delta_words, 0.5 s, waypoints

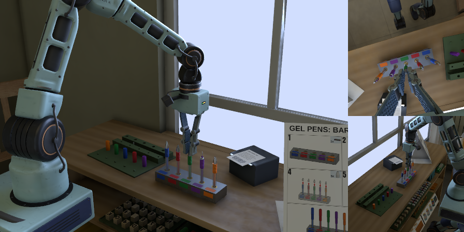R 43 504 1102, 0 100 0, -78 0 63, 10. Camera 644, 0 34 94, 100 1 0

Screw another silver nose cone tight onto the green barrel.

R tipaway 0 open 15
